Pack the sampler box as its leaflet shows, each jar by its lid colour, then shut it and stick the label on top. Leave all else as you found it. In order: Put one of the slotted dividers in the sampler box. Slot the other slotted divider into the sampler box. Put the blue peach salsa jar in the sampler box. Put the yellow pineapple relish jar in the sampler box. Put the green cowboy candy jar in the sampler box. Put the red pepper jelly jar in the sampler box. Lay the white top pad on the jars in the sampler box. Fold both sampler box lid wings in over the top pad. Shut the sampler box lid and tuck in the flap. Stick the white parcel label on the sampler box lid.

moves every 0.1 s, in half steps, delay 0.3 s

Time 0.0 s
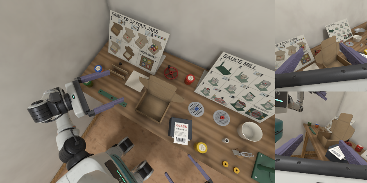C571 R535675217442507581580486558128e531715119 L469621298585529545547499412128e376660300

hold
R500496500 L500496500
R500486500e500486500 L500486500e500486500
R500474500e498472499 L500474500e502474501
R500462500e500462500 L500462500e502462501
R500454500e504458500 L500452500e495450497
R500448500e506456501 L500448500e491446496
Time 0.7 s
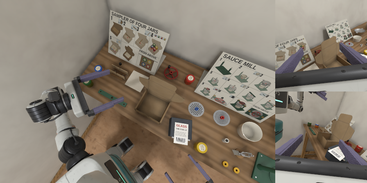C571 R534672217442507581580486558128e531712119 L469618298585529545547499412128e376656300

R500454500e502458501 L500456500e496454498
R500460500e498460499 L500460500e502460501
R500462500e498460499 L500460500e502462501
R500460500e500460500 L500460500e500460500
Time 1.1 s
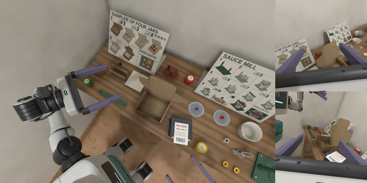C571 R534661217442507581580486558128e532703119 L469608298585529545547499412128e375645299

R500460500e500460500 L500460500e500460500
R500460500e500460500 L500460500e500460500
R500460500e498460499 L500462500e502462501
R500460500e498460499 L500462500e502462501
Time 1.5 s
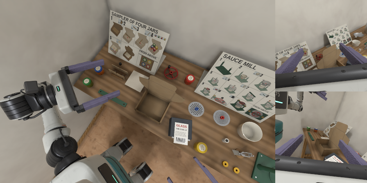C571 R534653217442507581580486558128e532694119 L469599298585529545547499412128e375637299

R500460500e500460500 L500458500e500460500
R500462500e497462501 L500460500e500460500
R500464500e496462500 L500464500e504464502
R500472500e492462498 L500472500e511476505
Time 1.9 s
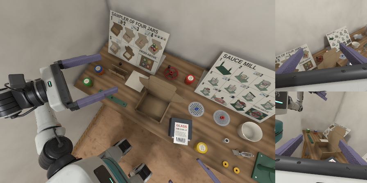C571 R534644217442507581580486558128e532685119 L469590298585529545547499412128e375628299

R500484500e495474497 L500482500e511486505
R500494500e498492499
hold
hold
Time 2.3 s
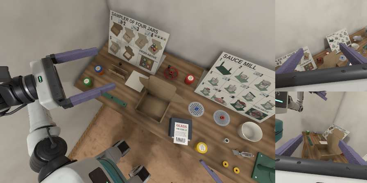C571 R534638217442507581580486558128e531678118 L469584298585529545547499412128e377622300

hold
hold
B501500503
B506500515
L500500500 B513500532
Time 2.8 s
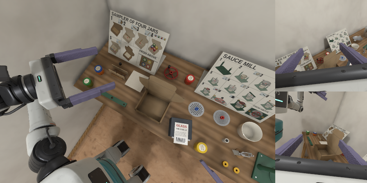C571 R534638217442507581580486558128e531678119 L469584298585529545547499412128e377622300

B520501548
R500500504 L499502502 B524501559
B526502565
B526502565
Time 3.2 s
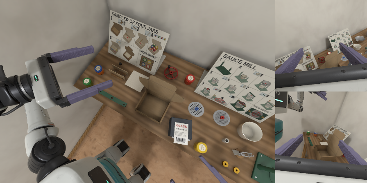C571 R535638224437507577576486563128e540678129 L464584301581529550553499415128e370622297

L499500502 B523501559
B519501548
B513501533
R501500498 L501498498 B506500516
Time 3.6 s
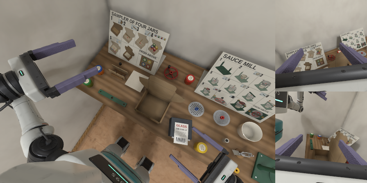C571 R532638249423507564563486577128e556678156 L448584311570529565568499427128e357623288

R502500496 L503498499
hold
hold
hold
